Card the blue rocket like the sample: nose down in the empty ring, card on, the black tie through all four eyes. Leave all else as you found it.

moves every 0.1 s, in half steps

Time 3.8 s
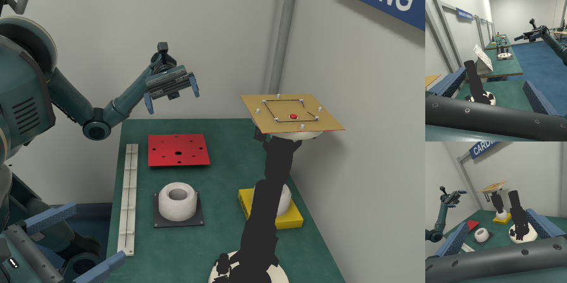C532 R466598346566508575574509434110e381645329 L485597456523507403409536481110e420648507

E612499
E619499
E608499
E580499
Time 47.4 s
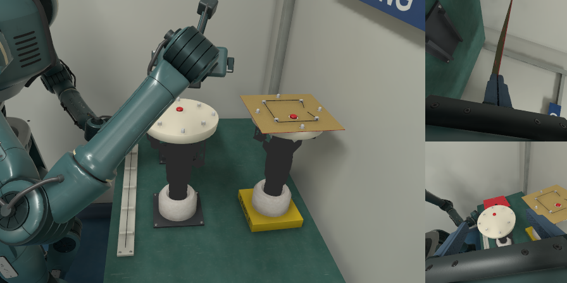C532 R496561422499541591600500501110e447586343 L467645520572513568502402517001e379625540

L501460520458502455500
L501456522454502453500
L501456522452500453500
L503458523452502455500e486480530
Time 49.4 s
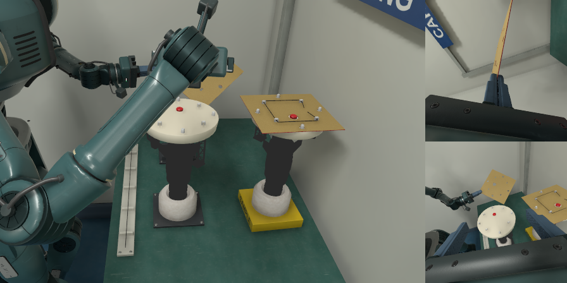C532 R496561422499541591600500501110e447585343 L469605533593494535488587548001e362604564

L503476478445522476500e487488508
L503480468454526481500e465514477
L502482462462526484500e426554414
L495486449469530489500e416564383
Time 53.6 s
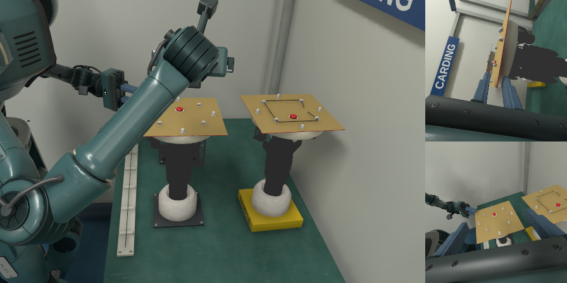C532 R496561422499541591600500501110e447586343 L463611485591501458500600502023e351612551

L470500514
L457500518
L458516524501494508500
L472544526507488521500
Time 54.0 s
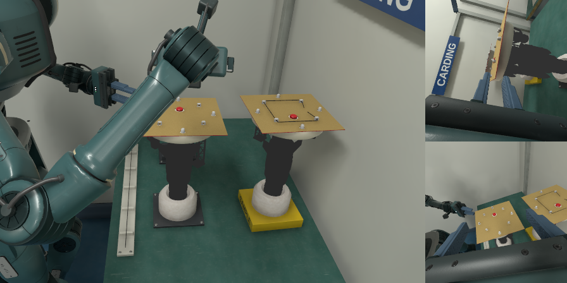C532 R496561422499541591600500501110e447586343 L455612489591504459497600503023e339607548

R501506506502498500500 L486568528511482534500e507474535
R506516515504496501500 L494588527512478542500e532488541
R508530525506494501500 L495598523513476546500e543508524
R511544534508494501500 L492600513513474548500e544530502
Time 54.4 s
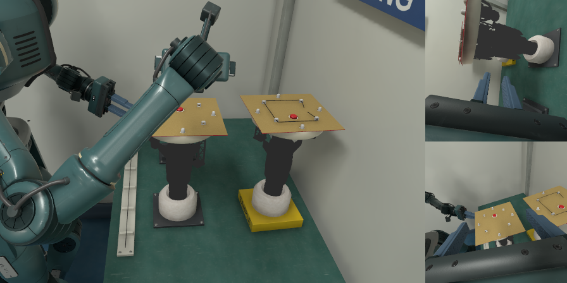C532 R497564426496538592600500504110e447588345 L453630495591534475467594508023e344604555

R514550540510492501500 L490598499511476550500
R514554542510492501500 L490598486509478550500
R514554542508494501500 L489594478509480550500
R512552540508494501500 L488592470507480551500e545566424
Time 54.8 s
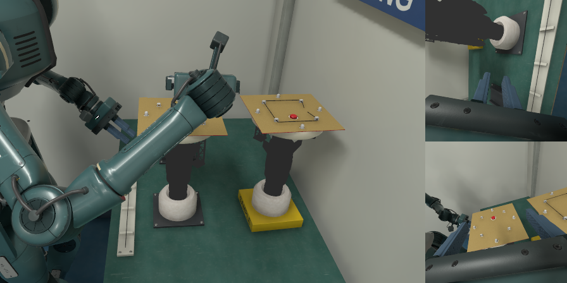C532 R500576435491532594600501510110e448596352 L451652492574567494434575505023e352617545

R511546536508492501500 L489588466503480549500e548558422
R508536529506494499500 L489584464502482545500e549546428
R503522519502496498500 L487578466502484543496e551534441
L487572466500484540500e556526451
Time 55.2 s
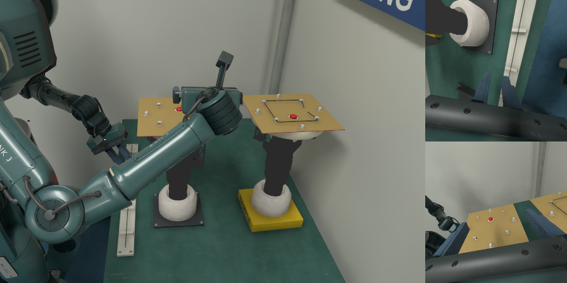C532 R501584441486527595599500515110e449600358 L448670484547588503412547495019e363627529

L488560470497486534500e546520458
L491546477498490526500e537514471
L494528485497496518500e528506488
L497510493499498508500e512502498
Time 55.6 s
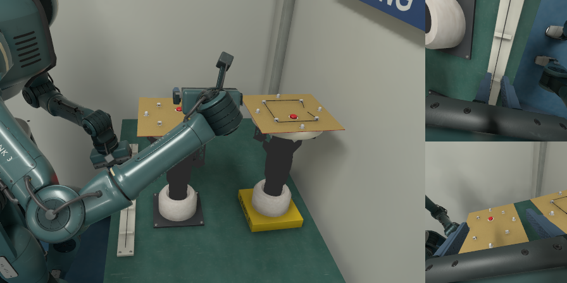C532 R501584441486528595599500515110e449600358 L446681478527596504405527487019e372630523

hold
hold
hold
L510520503
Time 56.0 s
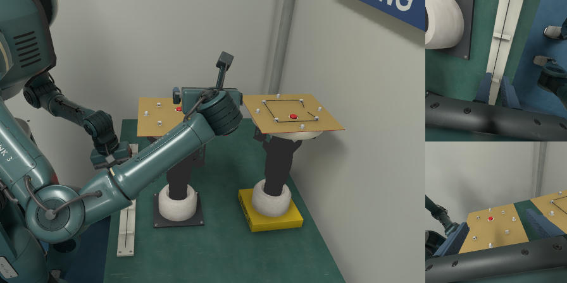C532 R501584441486528595599500515110e449600358 L446681478527596505405527486019e372631523

L517536507498498498500
L518538505
L512532504500498498500
L510526503
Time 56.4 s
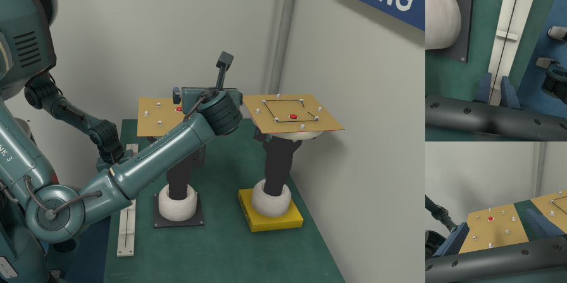C532 R501584441486528595599500515110e449600358 L450689479528596505405528485019e373631522

L508520501
L504512499
L500504500
hold
L500502500500500500480
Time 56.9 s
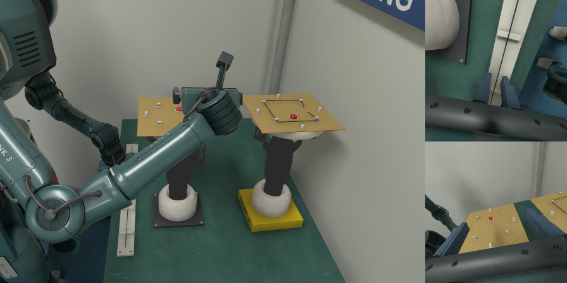C532 R501584441486528595599500515110e449600358 L450691479528596505405528485019e374631521

hold
hold
hold
hold
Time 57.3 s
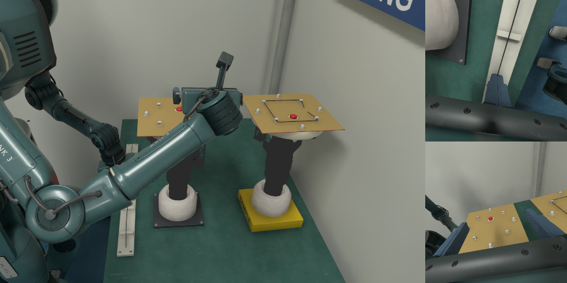C532 R501584441486528595599500515110e449600358 L450692479528596505405528485000e374631521

hold
hold
hold
L500484500
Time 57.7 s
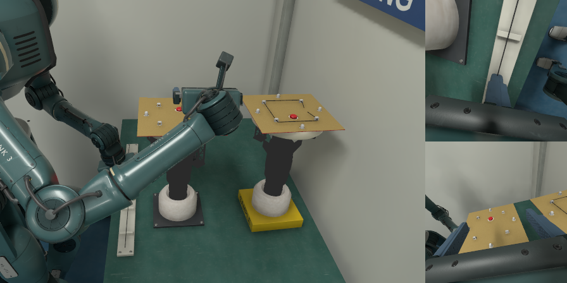C532 R501584441486528595599500515110e449600358 L450691479528596505405528485000e374631521

L500468500e503498508
L498452500e505498511
L500438500498500502500
L500430500
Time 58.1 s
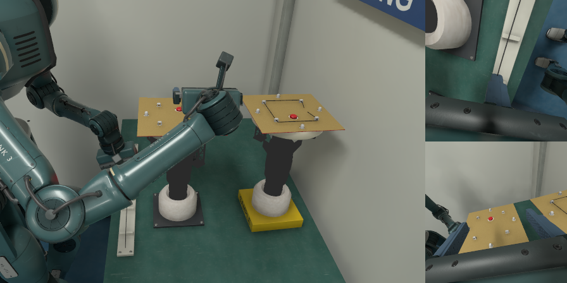C532 R501584441486528595599500515110e449600358 L450679479527596504405528485000e375631523

L500430502
L499426508
L500422516e513498508
L498422528e516496516
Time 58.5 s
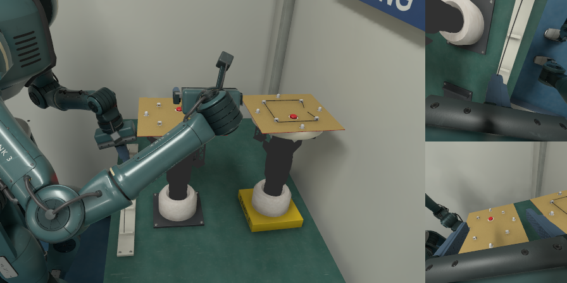C532 R501584441486528595599500515110e449600358 L450662482527596503405527484000e376631523

L498424542e513494522
L497434560e507492533
L497444574502500500500e502488543
L498452585e495482552
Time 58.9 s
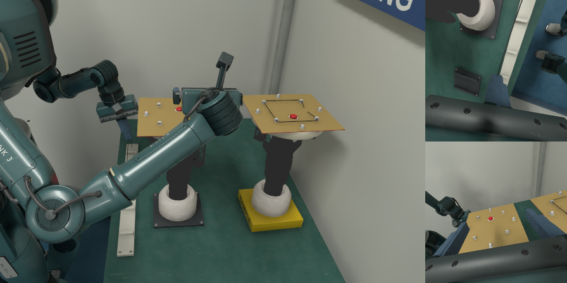C532 R501584441486528595599500515110e449600358 L449648496527596504405527484000e377629531

L499458591
L498460595500502500500
L500460595
L501460593e490462567
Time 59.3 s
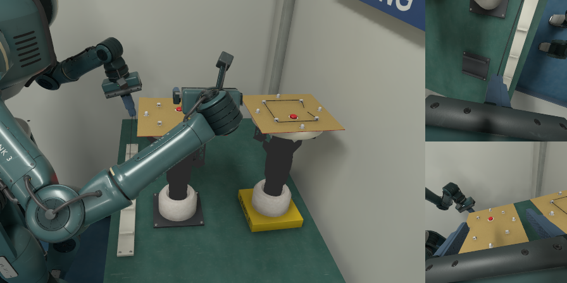C532 R501584441486528595599500515110e449600358 L448639517527596503405527485000e374623543

L501458589502500500500e495440592
L506452584e501422601
L511448574500500502500e509412594
L519444563e516406585
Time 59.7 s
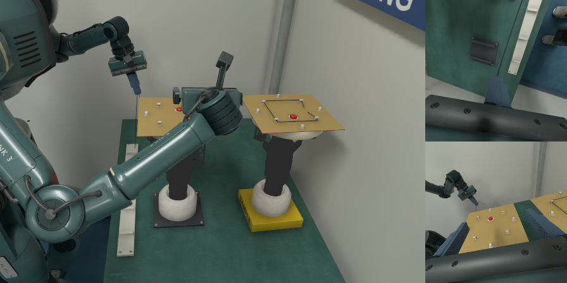C532 R501584441486528595599500515110e449600358 L450628535527596503405527486000e374607564

L526438554e524402574
L534430545e532416555
L541426536e543424541
L547422527e554430530
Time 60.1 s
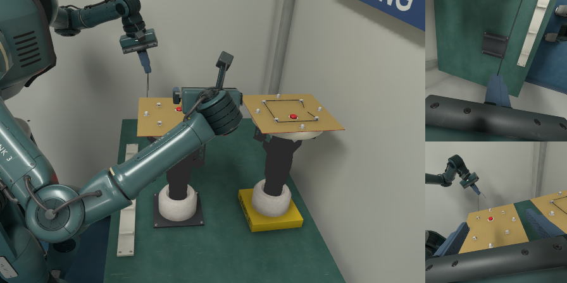C532 R501584441486528595599500515110e449600358 L459612544527596503405528486000e381588577

L549416521502500500500e562438521
L552414520e565448511
L556414518500498500500e566454504
L557424512e567462496
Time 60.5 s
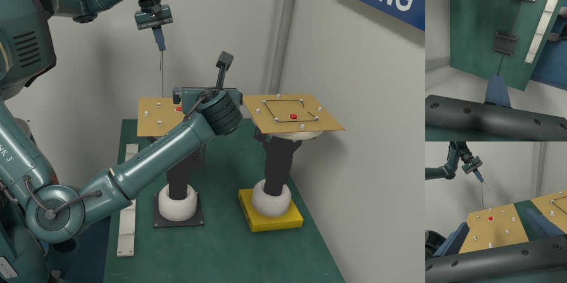C532 R501584441486528595599500515110e449600358 L470593548526596503405527486000e395576579

L558434506e562466493
L557454498e558470488
L558470490e552472487
L557486480e549474485
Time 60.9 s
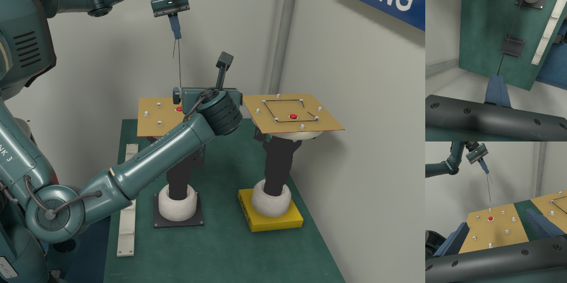C532 R501584441486528595599500515110e449600358 L482584546526596504405527486000e409569577

L556494476e545472484
L548500479e534478487
L535500485
L517500492
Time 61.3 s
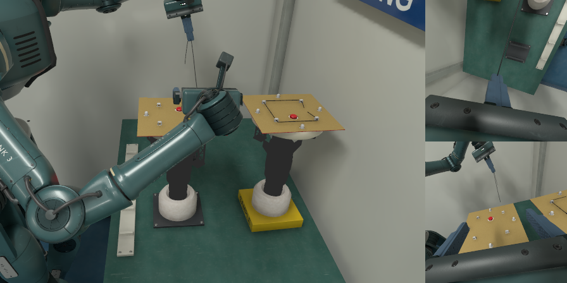C532 R501584441486528595599500515110e449600358 L492583542526596504405527486000e417565574

hold
hold
hold
hold
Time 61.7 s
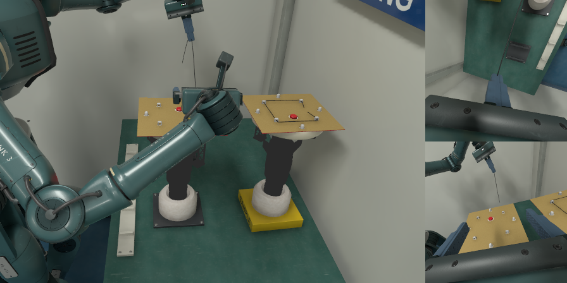C532 R501584441486528595599500515110e449600358 L492584542527596504405527486000e418565573

hold
hold
hold
hold
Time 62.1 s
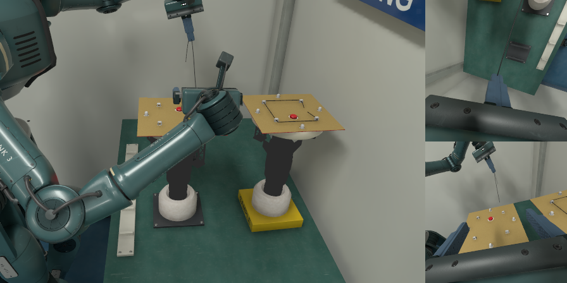C532 R501584441486528595599500515110e449600358 L492584542527596504405527486000e418565573

hold
hold
hold
hold
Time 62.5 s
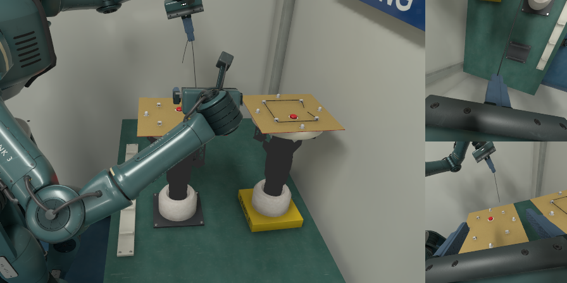C532 R501584441486528595599500515110e449600358 L492584542527596504405527486000e418565573

hold
hold
hold
hold
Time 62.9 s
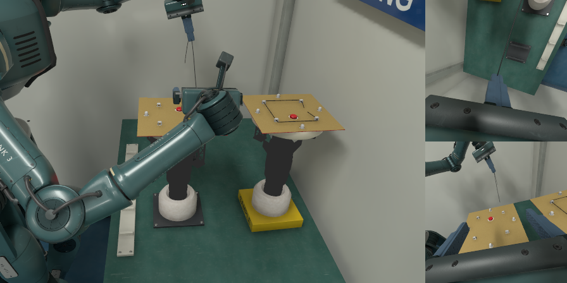C532 R501584441486528595599500515110e449600358 L492584542527596504405527486000e418565573

hold
hold
hold
hold
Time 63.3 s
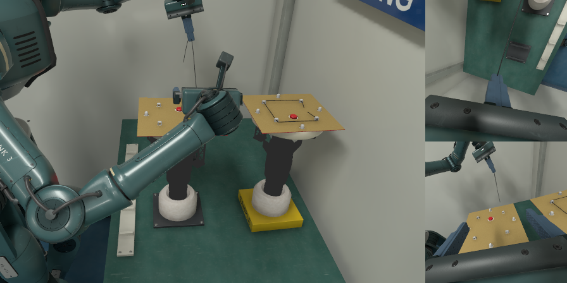C532 R501584441486528595599500515110e449600358 L492584542527596504405527486000e418565573

hold
hold
hold
hold
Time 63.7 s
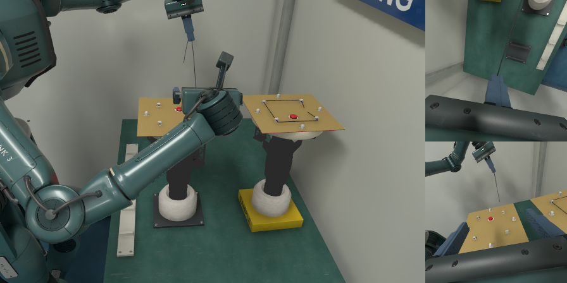C532 R501584441486528595599500515110e449600358 L492584542527596504405527486000e418565573

hold
hold
L500508500
L500516502500498500500
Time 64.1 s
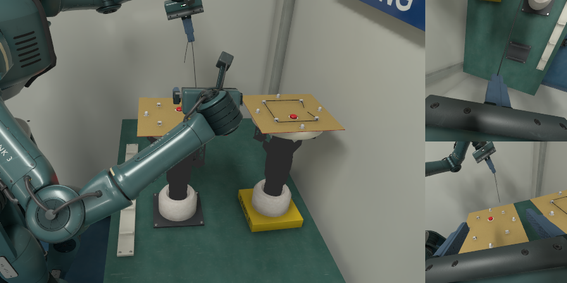C532 R501584441486528595599500515110e449600358 L492584542527596504405527486000e418565573

L499528504
L499538504500498500500
L499548504
L497556504
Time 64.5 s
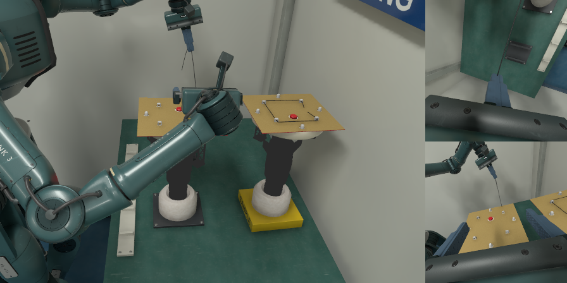C532 R501584441486528595599500515110e449600358 L492594543527596504405527485000e415568574

L497560504
L498558502
L500552502
L500542500
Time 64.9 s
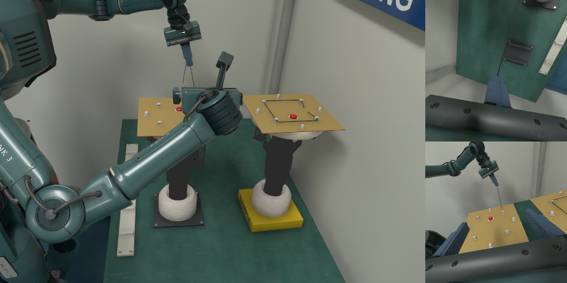C532 R501584441486528595599500515110e449600358 L492606543527596504405527485000e412573575

L500528498
L499518496
hold
hold
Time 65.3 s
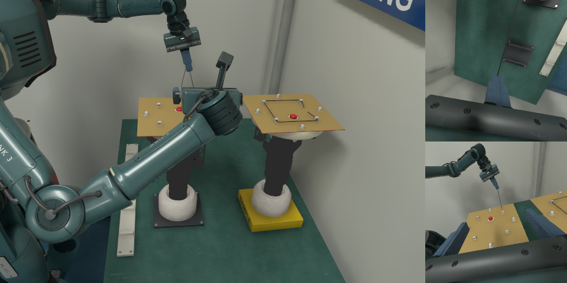C532 R501584441486528595599500515110e449600358 L492609543527596504405527485000e411574575

hold
hold
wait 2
L502504500
L503506496
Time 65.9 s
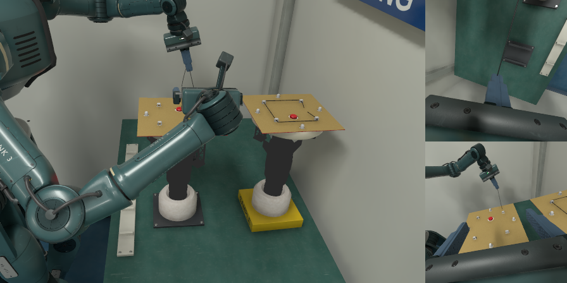C532 R501584441486528595599500515110e449600358 L492610543527596504405527485000e411574575

L501506490
L503502482
L503502478
L503500478e511496495
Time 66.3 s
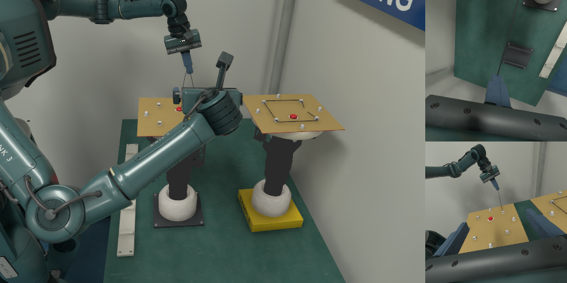C532 R501584441486528595599500515110e449600358 L492610540527596504405527485000e413575574

L503500478
L503500476
L506500473498502500500
L511500467
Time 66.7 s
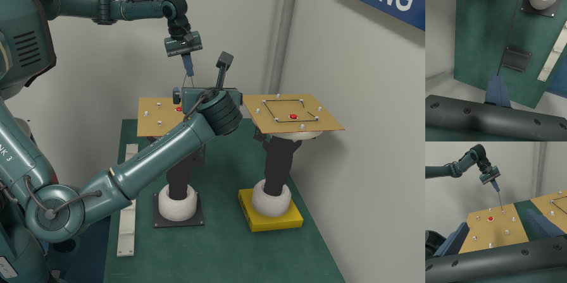C532 R501584441486528595599500515110e449600358 L493610534527596504405527485000e416575572

L510500461500502500500
L508500457
L507500454
L507500454
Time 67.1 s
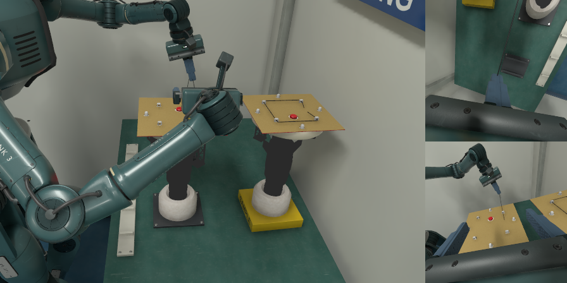C532 R501584441486528595599500515110e449600358 L495610525527596503405527486000e422577568

L505500462
L504500472
L502500486
hold
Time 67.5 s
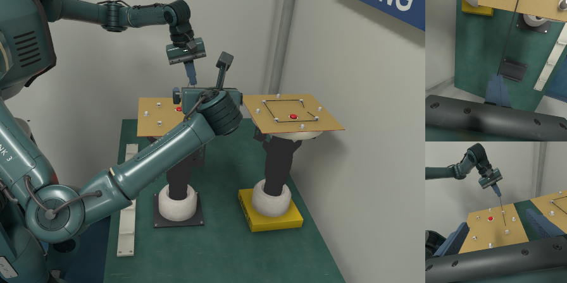C532 R501584441486528595599500515110e449600358 L496610518527596503405527486000e426578565

hold
hold
hold
hold
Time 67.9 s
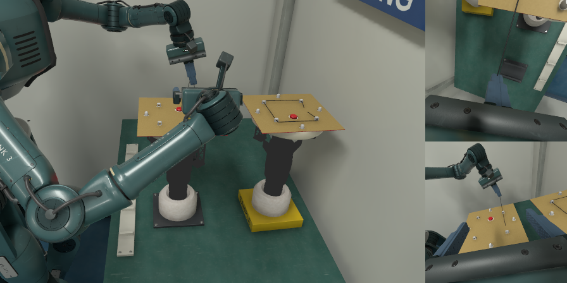C532 R501584441486528595599500515110e449600358 L496610519527596503405527486000e426578565

hold
hold
hold
hold
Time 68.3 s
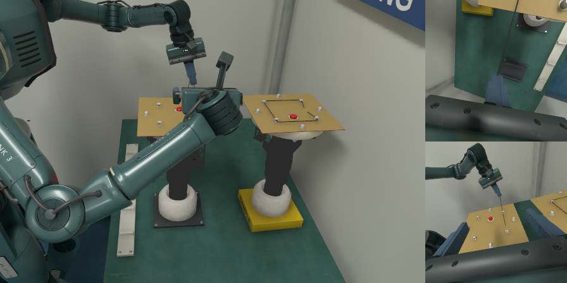C532 R501584441486528595599500515110e449600358 L496610519527596503405527486000e426578565

hold
hold
hold
hold
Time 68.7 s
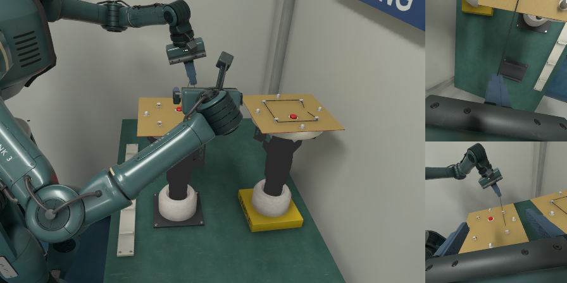C532 R501584441486528595599500515110e449600358 L496610519527596503405527486000e426578565

L500498498
L503496494
L504496486
L503498482
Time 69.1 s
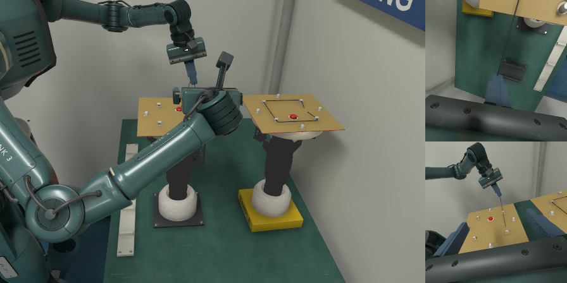C532 R501584441486528595599500515110e449600358 L497610517527596503405527486000e427578564

L503498480
R500500500500500500493 L503500478
R502506502492500499500 L503500478
R503512505484500498483 L503500476502500498500
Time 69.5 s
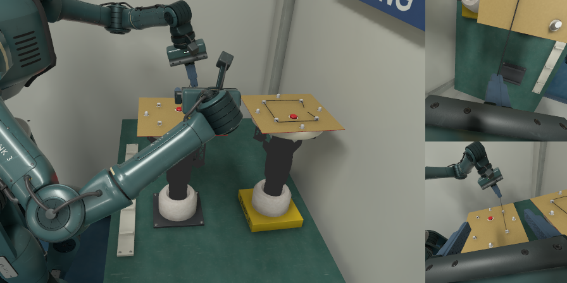C532 R502584442486530594599500515103e449599358 L497610512527596503405527486000e429579561

R503516507474500496500 L504496470507500497500e521494483
R503522507466500495481 L503494462511500494500
R505522507462500495500 L504492460513502492500
R505522507462500495481 L504494458513502492500
